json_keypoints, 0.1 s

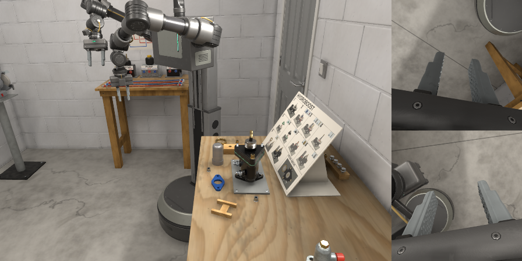R 510 -135 384, 28 33 -90, 77 -64 0, 56. L 439 -25 203, 0 0 -100, -92 38 0, 34. Base. Camera 1085 1283 630, -60 -69 -41, -74 67 -3
{"right": {"points": [477.0, -173.9, 492.4, 481.1, -110.5, 383.8, 539.1, -159.0, 384.0]}, "left": {"points": [439.7, -24.7, 322.6, 414.4, -14.2, 202.7, 464.1, -34.8, 202.5]}, "base": [0.0, 0.0, 0.000]}

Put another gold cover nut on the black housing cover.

{"right": {"points": [476.1, -173.6, 492.7, 480.4, -110.2, 384.1, 538.3, -158.7, 384.3]}, "left": {"points": [439.0, -24.5, 323.0, 413.8, -14.0, 203.1, 463.5, -34.7, 202.9]}, "base": [-0.4, -0.1, 0.120]}
